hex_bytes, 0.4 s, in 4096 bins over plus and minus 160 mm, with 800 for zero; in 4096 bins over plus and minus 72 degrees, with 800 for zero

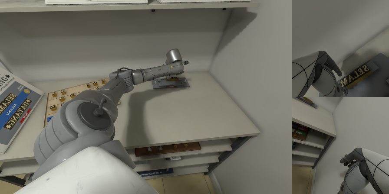R 530 463 -72, 0 100 0, 42 0 91, 104, tips 9 -10 133, 25 112 135, 6 113 135, -11 113 131. L 166 524 787, 0 100 0, 10 0 -99, 18, tips 15 -27 134, 16 -75 135, 7 -47 79, -11 -44 71. Base. Head 50 43. Camera 1374, 0 68 73, 100 0 0

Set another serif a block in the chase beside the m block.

8017FC7FE8008008000008008008008008008008008008008008008004549A96FB8038018D4D33800800800800800800800800800800800800800800800800800
